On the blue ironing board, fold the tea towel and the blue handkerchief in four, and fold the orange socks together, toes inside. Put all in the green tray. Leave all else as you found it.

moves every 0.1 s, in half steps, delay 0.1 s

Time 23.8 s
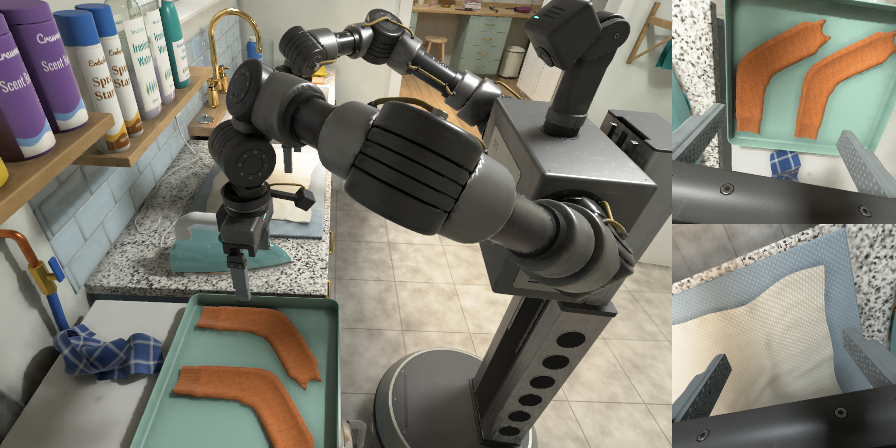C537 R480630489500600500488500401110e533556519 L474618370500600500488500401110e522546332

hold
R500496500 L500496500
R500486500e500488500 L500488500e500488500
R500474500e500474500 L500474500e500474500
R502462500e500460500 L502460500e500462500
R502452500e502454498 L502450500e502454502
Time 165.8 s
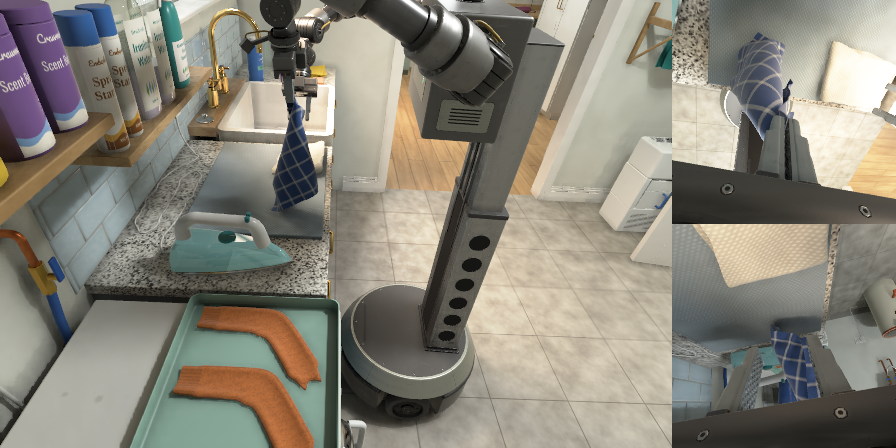C537 R480626549500574433600499499044e516552643 L479589492505598518501482598002e492508420

hold
hold
hold
hold
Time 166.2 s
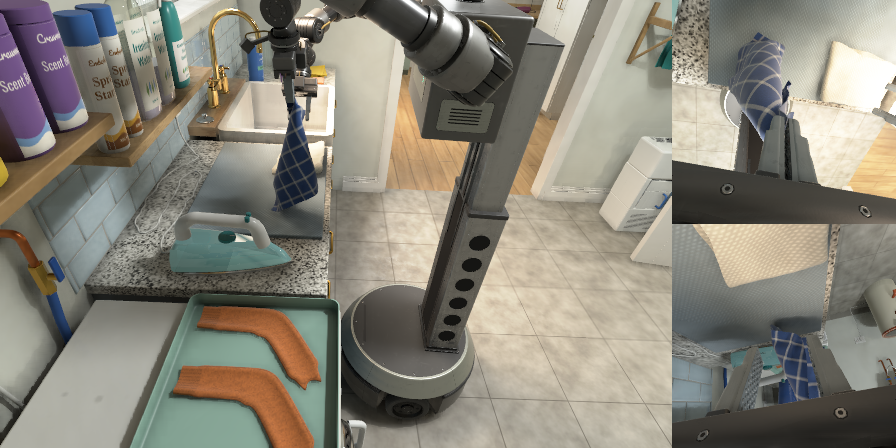C537 R480626549500574433600499499044e516552643 L479589492505598518501482598002e492508420

hold
R503506476500490500500
R503512450498478500500
R503520416496464498500
R503526398494456497488e418512403
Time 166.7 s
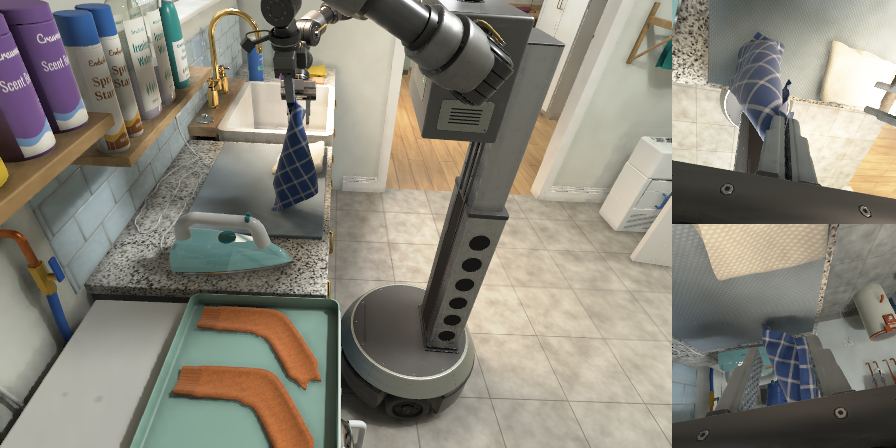C537 R480627543507573433600499509044e512553639 L479589492505598517501483598002e492508420

R507530384490450497500
R509530384486450496500
R511530403486460496500
R512528423488472499500
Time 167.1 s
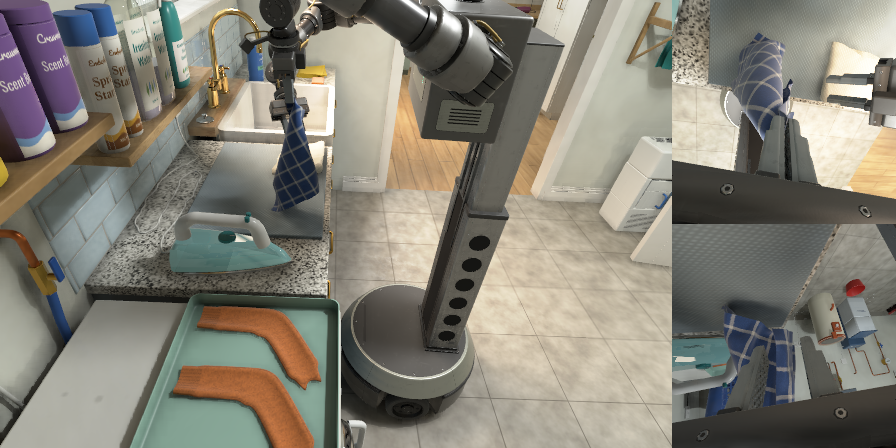C537 R481633520532568434591499542032e497557617 L479589491505598518501482598002e492508420

R516528441492484499500
R519530452496492500500
R520534460498496500500
R520536462
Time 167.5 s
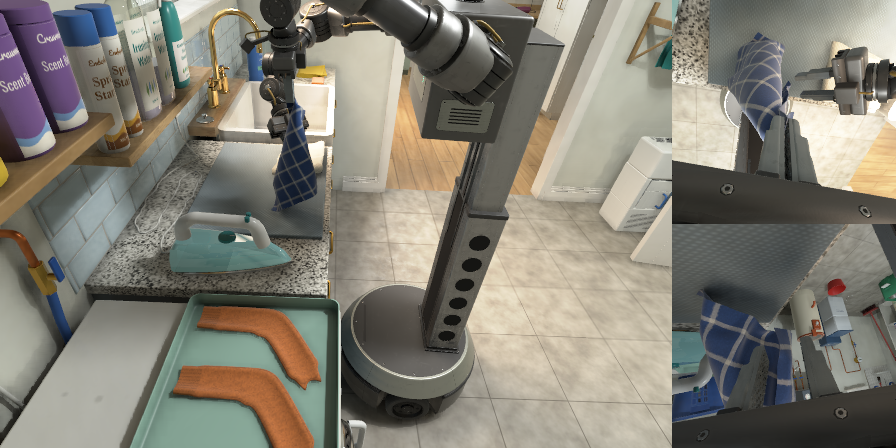C537 R485639509540564435586500552032e491564603 L479589492505598517501482598002e492508420

R520534464
R519528470
R512518481
hold
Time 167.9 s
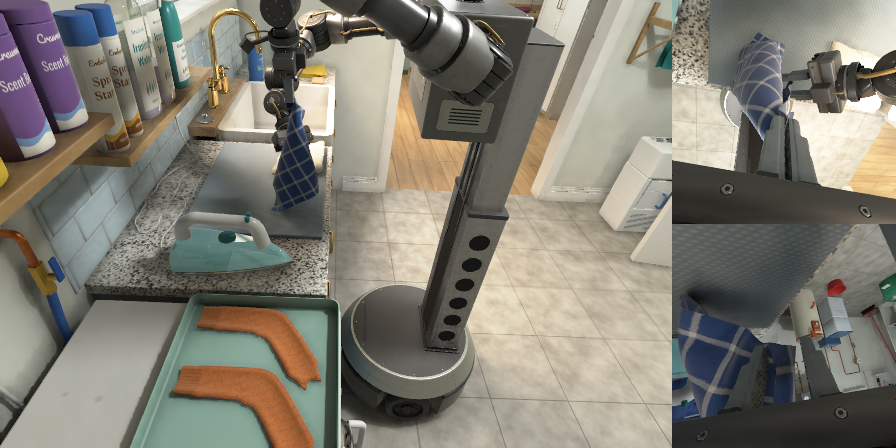C537 R489646502540564435585500552032e490570598 L479589492505598518501482598002e492508420

hold
R500500502
hold
hold
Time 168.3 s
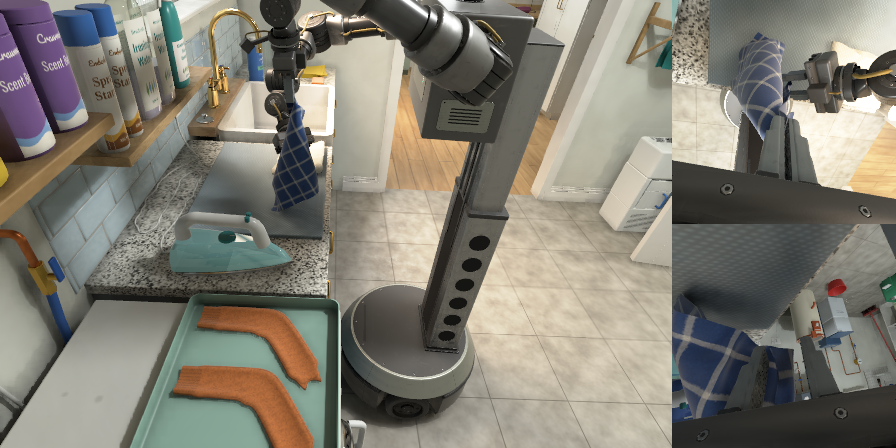C537 R489646501540564435585500552032e490571597 L479589492505598518501482598002e492508420

hold
hold
R500500500500500500468
hold
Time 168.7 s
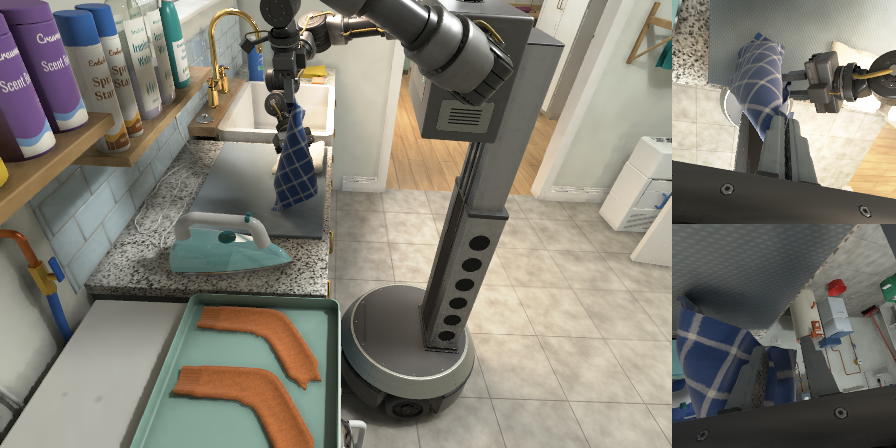C537 R489646501540564435585500552032e490571597 L479589492505598518501482598002e492508420

hold
hold
hold
hold
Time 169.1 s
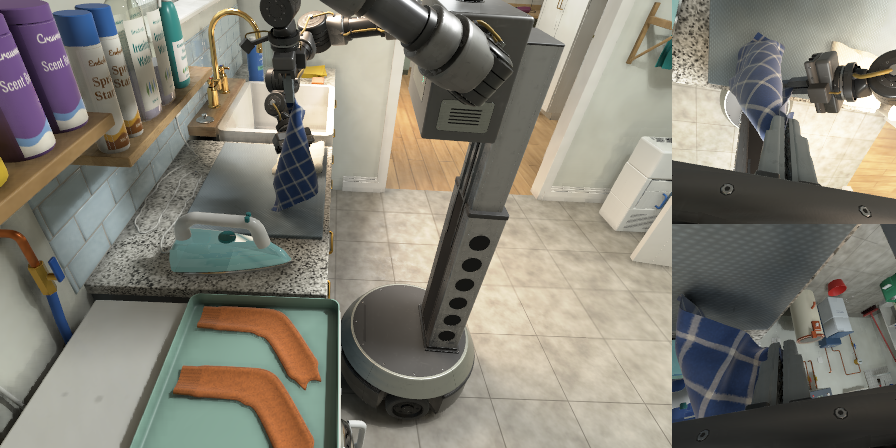C537 R489646501540564435585500552002e490571597 L479589492505598518501482598002e492508420

hold
hold
hold
hold
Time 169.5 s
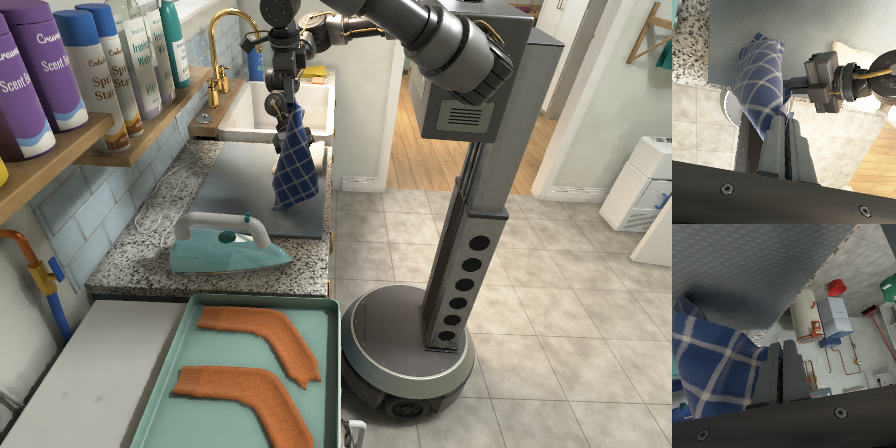C537 R489646501540564435585500552002e490571597 L479589492505598518501482598002e492508420

hold
hold
hold
hold
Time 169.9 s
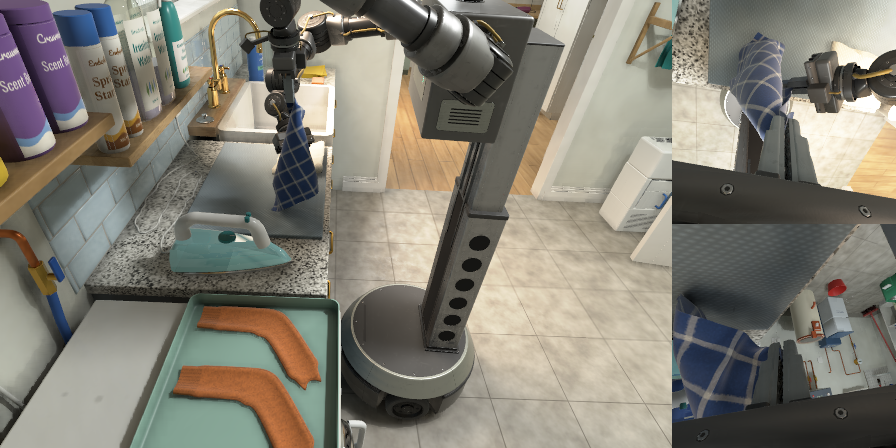C537 R489646501540564435585500552002e490571597 L479589492505598518501482598002e492508420

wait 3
R487488507504504502500e498480504 L489502495499518506500
R470476513510510505500e493464505 L475504489500540514500
R456462517513514509500 L464506484500560520500
R449456521515516510500 L456508481498572522500e506490503
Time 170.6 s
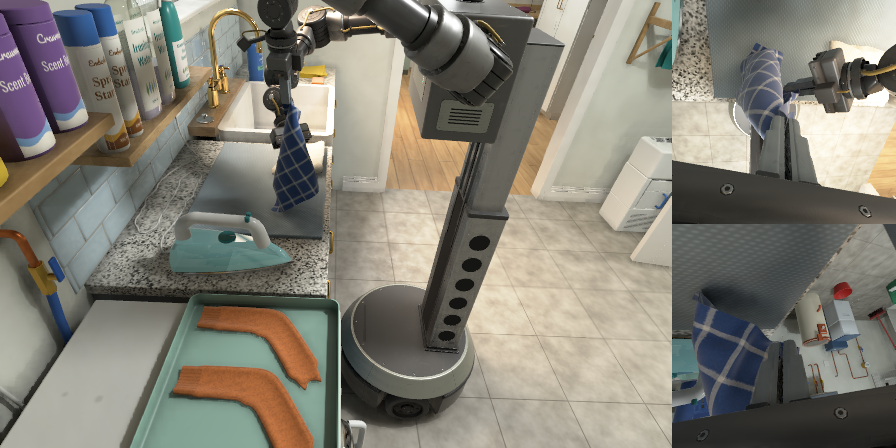C537 R485643503535568436588500548002e490567598 L476590490503599517519483597002e492508420

R443452522515516512500 L452508481495576524500e506486505
R443454524515516512500 L452510481495578524500e504490504
R443454524515518512500 L452510479493580523500
R443452522515520512500 L452508479491580523500
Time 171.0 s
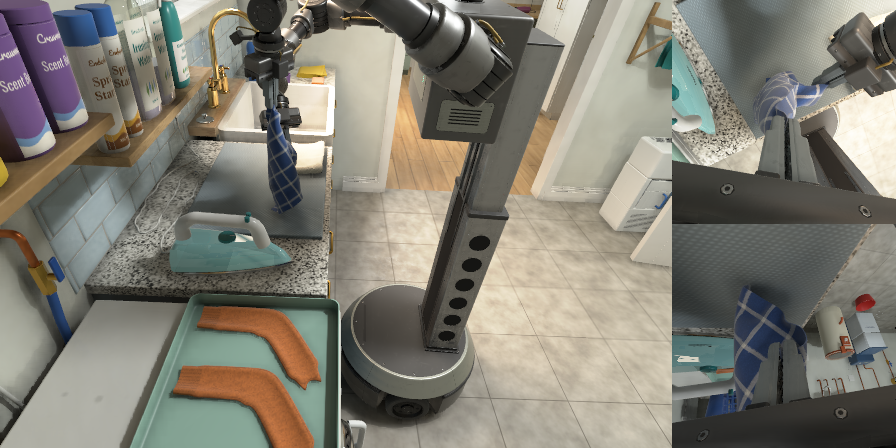C537 R474634508523577440592503538002e489557600 L466592486496599514568493573002e493506421

R443454522515520512500 L452510479489578523500
R443454522513518513500 L452510479489578523500
R443454522513518513500 L452508481487578523500
R443454522511520513500 L452508481485578523500e503490508
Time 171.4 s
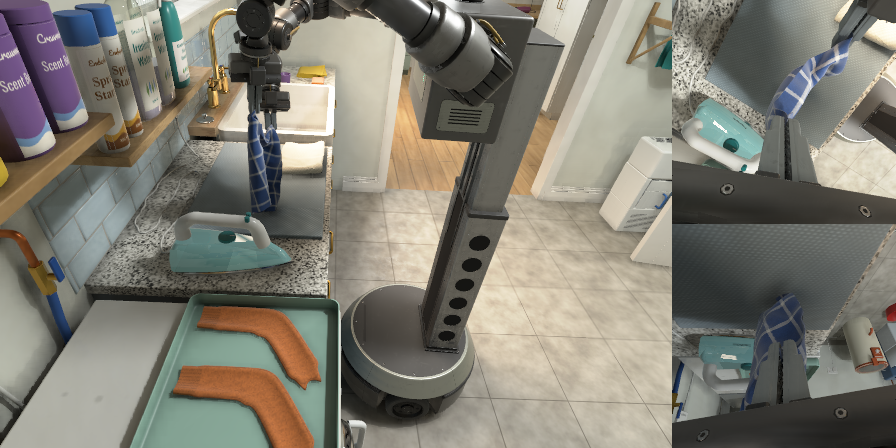C537 R462624512508583445596508526002e490547600 L457594482487598512596509526002e493505421

R443452522511520513500 L452510479482578520500
R443454524511520513500 L452510481482578520500
R443454524510520515500 L452508481480578520500e494510501
R443454524508520515500 L452508479480578520500e492514497
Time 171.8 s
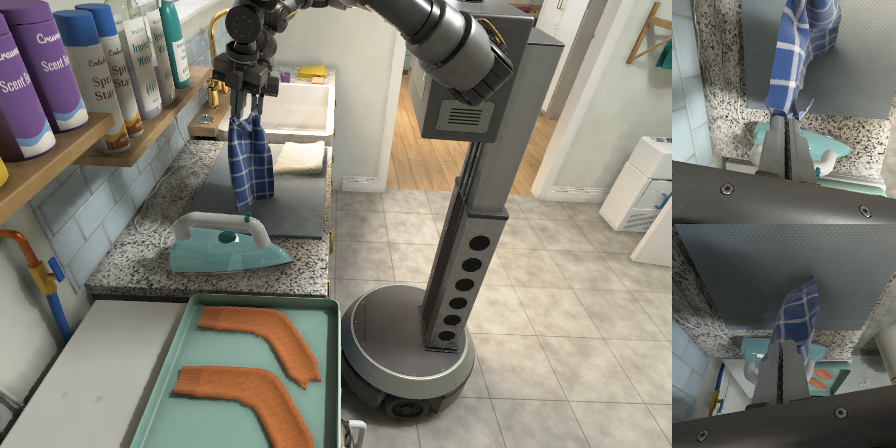C537 R450615517493587452598516514002e491538600 L447596478479597509593523471002e493504423

R443454522508520515500 L454510479478576518500
R443454522508520515500e507462491 L452510479476576517500
R443452522506520517500e507462491 L452508481474576517500
R447456522504520515500 L454506481474574517500
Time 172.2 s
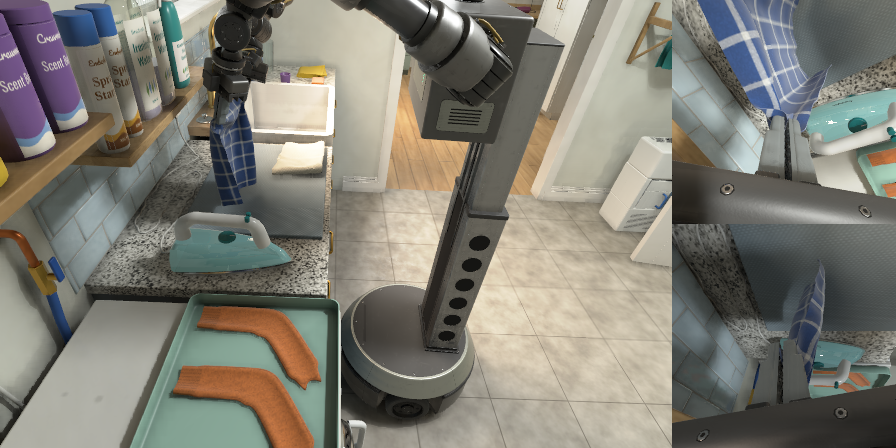C537 R439606522477588459597525501002e492531599 L437598474472596507561524424002e492506424

R458464518505516513500 L466506484478558514500
R470476513503510508500 L477506487483540510500
R485486508501506506500 L487504491489520505500e503494512
hold
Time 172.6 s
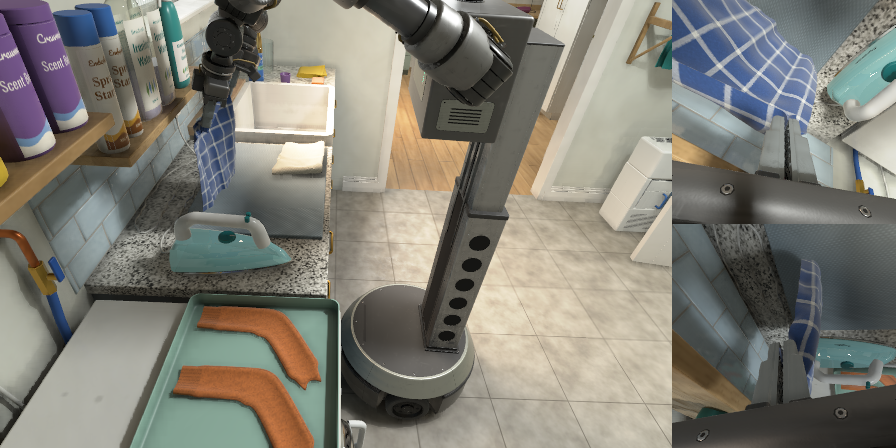C537 R431599524467587464594533493002e493526597 L430599471466594506526516405002e492506426

hold
hold
R500500504
hold
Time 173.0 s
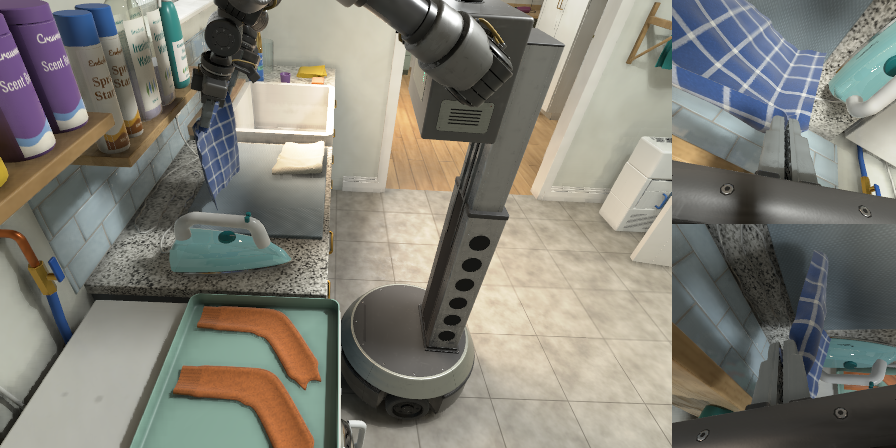C537 R431599524466587464594534492002e493526597 L430599472466594506525516404002e492505427

hold
hold
hold
hold
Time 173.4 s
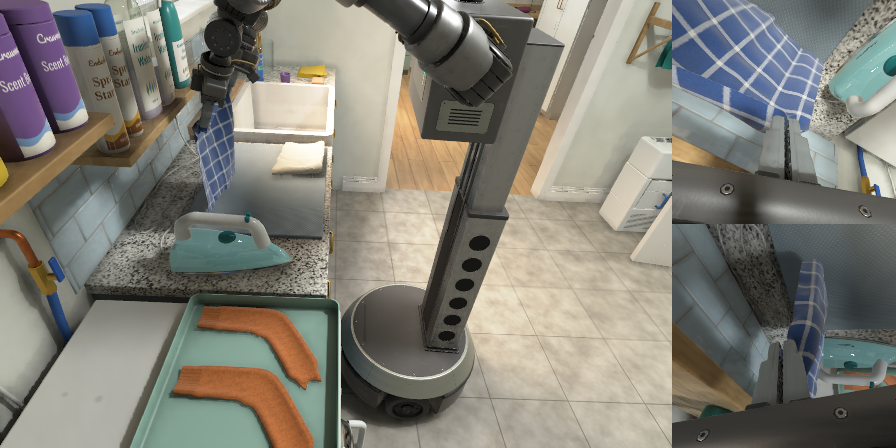C537 R430599524466587464594534492002e493526597 L430599471466594506525516404002e492505427

hold
hold
hold
hold
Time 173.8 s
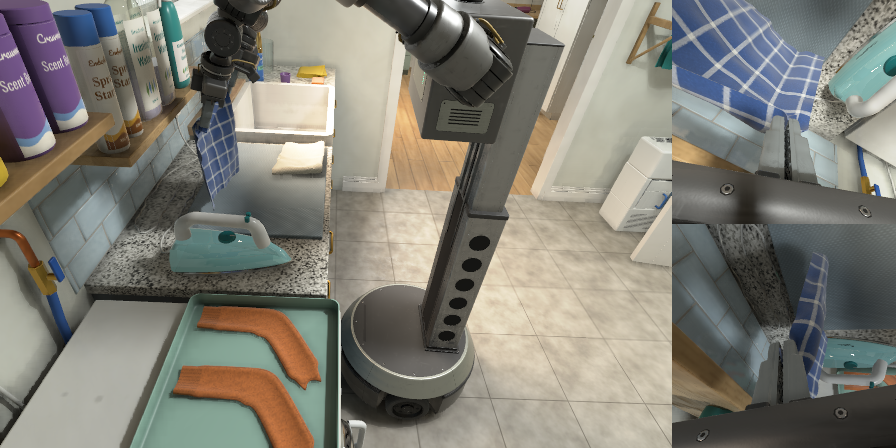C537 R430599524466587464594534492002e493526597 L430599471466594506525516404002e492505427

hold
hold
hold
hold
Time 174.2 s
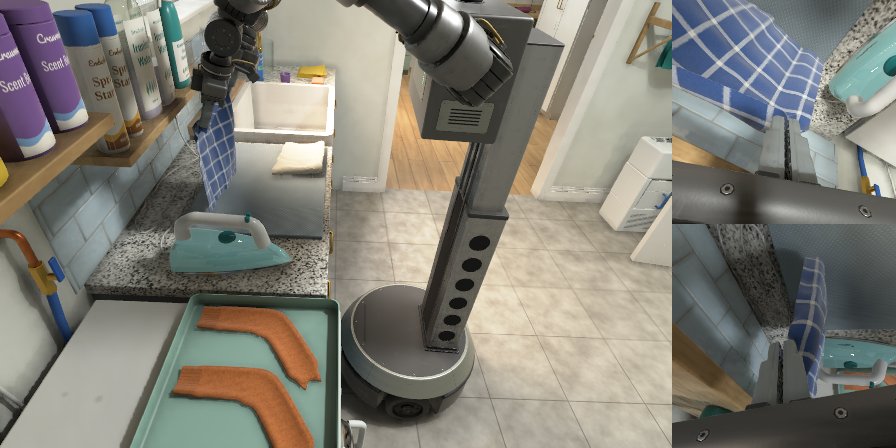C537 R430599524466587464594534492002e493526597 L430599471466594506525516404002e492505427

hold
hold
hold
hold
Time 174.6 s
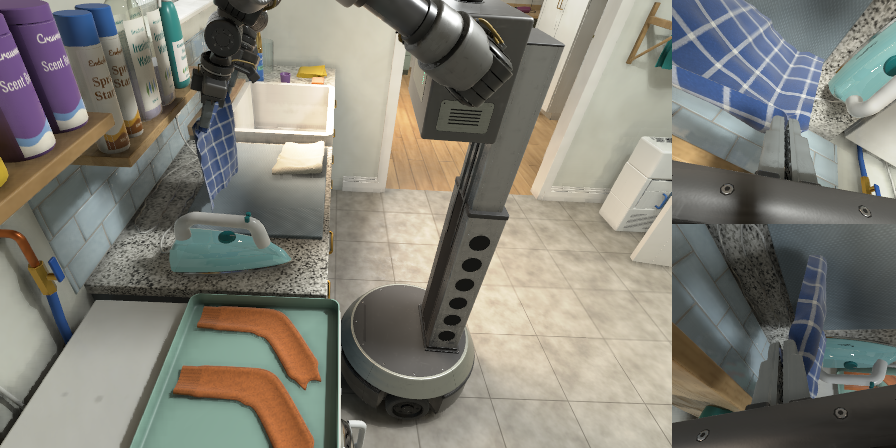C537 R430599524466587464594534492002e493526597 L430599471466594506525516404002e492505427

hold
hold
hold
hold
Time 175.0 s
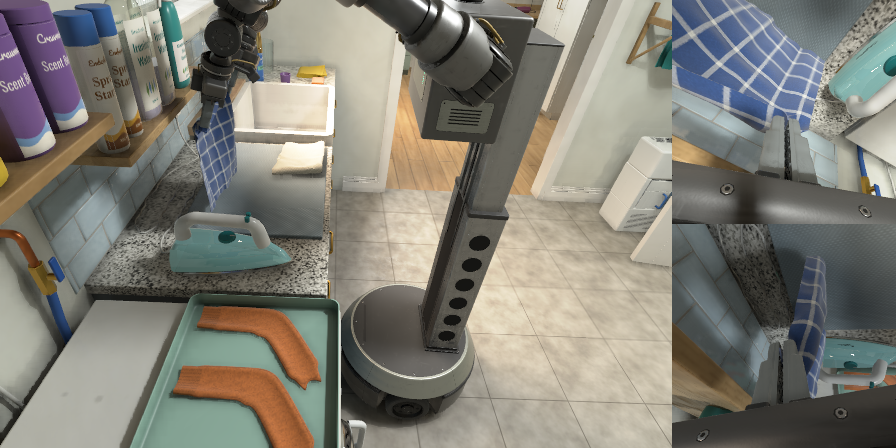C537 R430599524466587464594534492002e493526597 L430599471466594506525516404002e492505427

hold
hold
hold
hold
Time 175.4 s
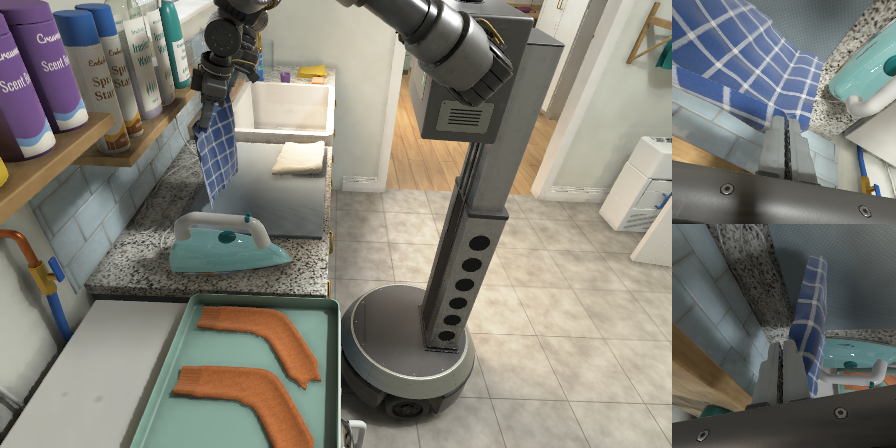C537 R430599524466587464594534492002e493526597 L430599471466594506525516404002e492505427

hold
hold
hold
hold
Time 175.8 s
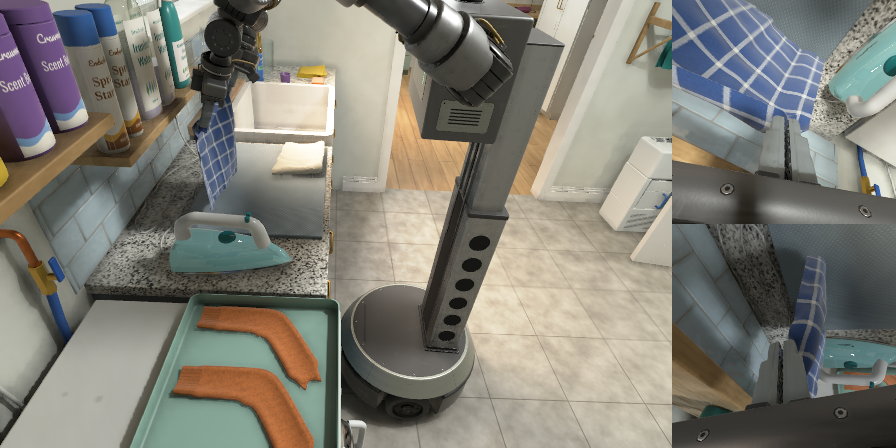C537 R430599524466587464594534492002e493526597 L430599471466594506525516404002e492505427

hold
R502504504 L501504494
R502524502 L500526496
R504548502 L504550496
R518568502500498496500 L518570498498498498500
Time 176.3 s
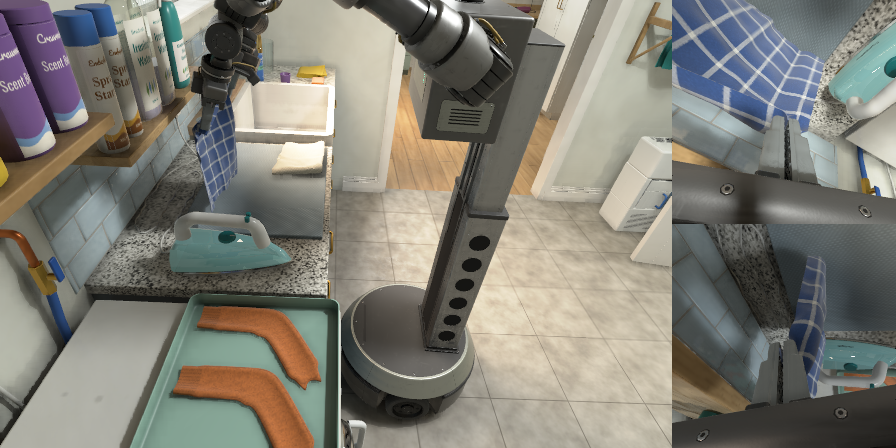C537 R431602524466587464594534492002e492527597 L430602471466594506525515404002e492506427

R534576502501498494500e495538513 L536576498499500494500
R558580502499498492500e496538518 L559580496499500492500
R574578500499498490500 L573578496499498490500e482544484
R580576501499498488500 L581578495499498488500e480554480
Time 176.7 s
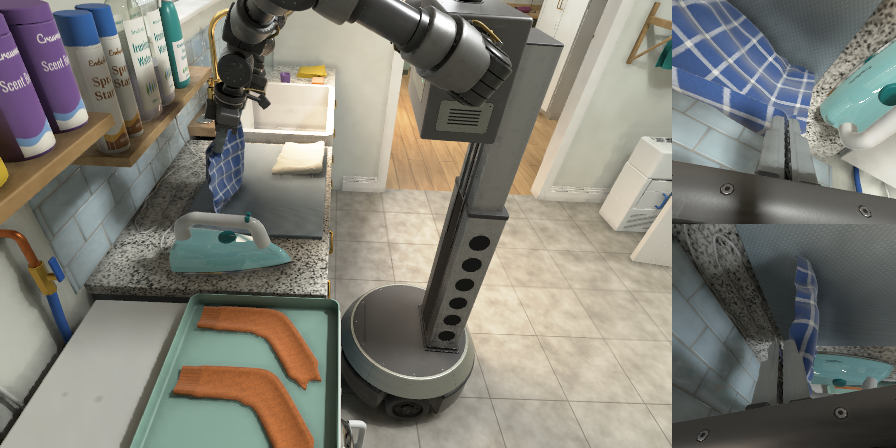C537 R438617524470588464595530493002e491534598 L437617472469595506525514404002e488513426

R580578501499498488500 L581580495500498486500e481564476
R578580501499498488500 L579582495497500488500e480570478
R578580501500496486500 L577578496497500488500
R580580503500496486500 L581578497497500488500
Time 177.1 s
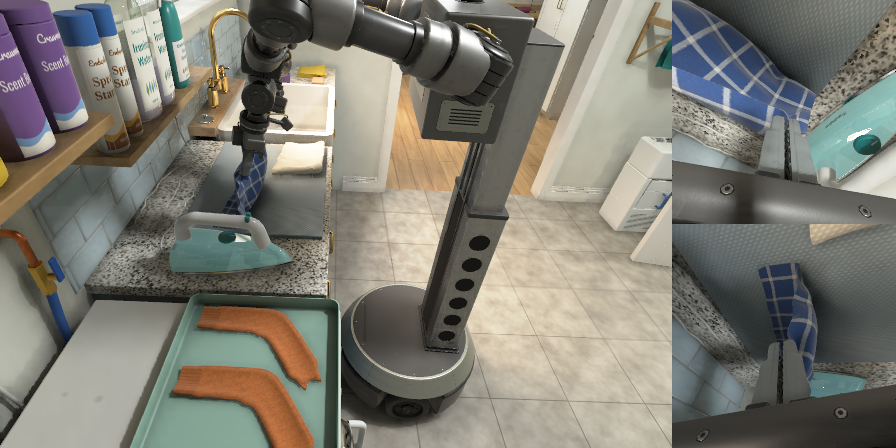C537 R454632524477590463597522494002e491543602 L453632471477597506526512404002e484525422

R582578503499498488500 L581578497499498488500e487562495
R582578503499498488500 L583578497499498488500e487578491
R580578501499498488500 L581578495499498488500
R578578501499498488500 L579578493497500488500
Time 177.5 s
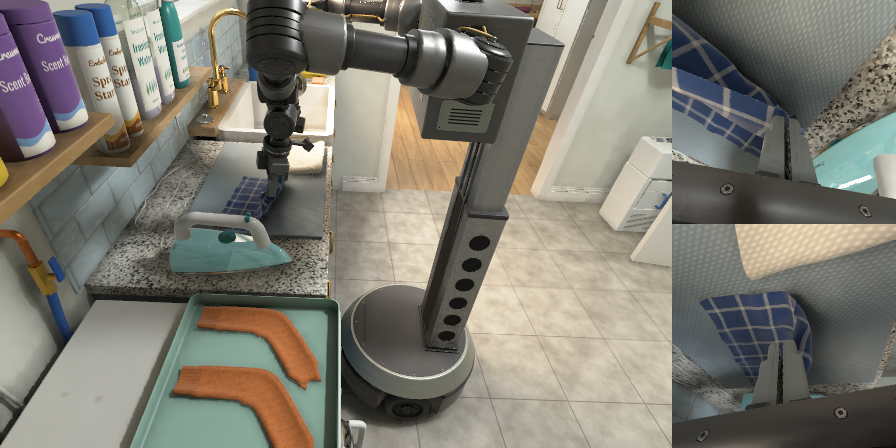C537 R469648524485592463599514496002e490554603 L469648471485599505527509404002e481538421

R580576501499498488500 L579576495498500486500
R578562502500496486500e504544498 L577562496498500486500
R572542504500496486500 L573544498499498488500
R568528501499498488500 L567528495499498488500e500538496
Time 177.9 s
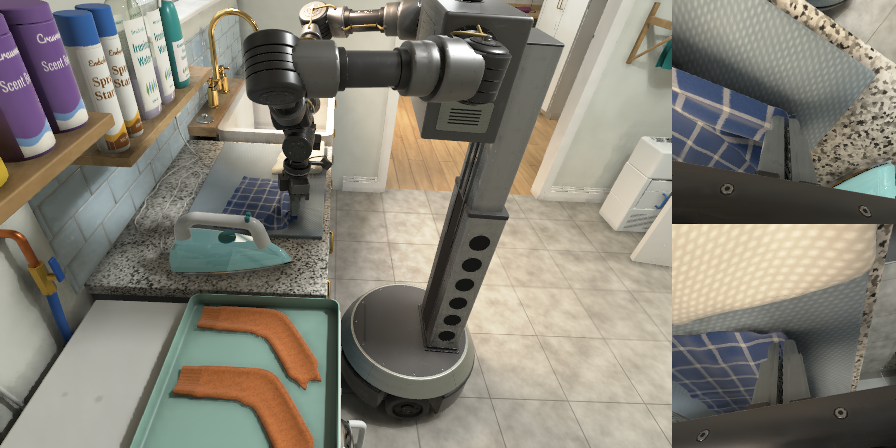C537 R484661523493593463600506498002e491565603 L483661471494600505527506404002e480551421

R562518501499498490500 L561520495499498488500e503540488
R542510503501498492500 L539510496e503528490
Le503516494
L506502497
